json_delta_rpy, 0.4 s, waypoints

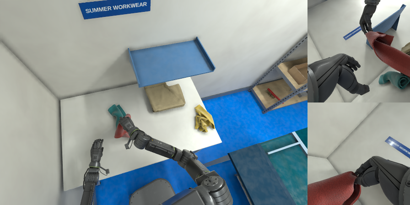R 594 -3 283, 58 13 -80, 78 19 60, 3, tips 9 34 105, 18 48 107, 3 51 108, -11 40 102, -23 42 92. L 558 162 160, 70 -39 -59, -52 29 -80, 52, tips 13 -7 105, 18 -72 105, 3 -72 105, -10 -73 102, -24 -74 92. Base. Camera 219 26 1214, 39 -26 -88, -46 -89 6

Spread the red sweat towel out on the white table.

{"right": {"position": {"x": 4.0, "y": 9.3, "z": 9.4}, "rotation": {"roll": 0.3, "pitch": -0.8, "yaw": -1.1}, "grip": 0.00, "thumb": {"thumb_x": 5.7, "thumb_y": 21.9, "thumb_z": -8.9}, "index": {"index_x": -1.5, "index_y": -12.4, "index_z": -4.9}, "middle": {"middle_x": 1.1, "middle_y": -9.6, "middle_z": -4.4}, "ring": {"ring_x": 0.1, "ring_y": 0.1, "ring_z": -0.2}, "little": {"little_x": 0.1, "little_y": 0.0, "little_z": 0.0}}, "left": {"position": {"x": -28.8, "y": -38.4, "z": 25.5}, "rotation": {"roll": -8.6, "pitch": -13.3, "yaw": -4.5}, "thumb": {"thumb_x": 0.1, "thumb_y": 0.3, "thumb_z": 0.0}, "index": {"index_x": 0.0, "index_y": -0.2, "index_z": 0.0}, "middle": {"middle_x": 0.0, "middle_y": -0.1, "middle_z": -0.1}, "ring": {"ring_x": 0.0, "ring_y": 0.2, "ring_z": 0.0}, "little": {"little_x": 0.0, "little_y": 0.0, "little_z": 0.1}}, "base": {"forward": -0.1, "left": 0.0, "turn_left": 0.0}}
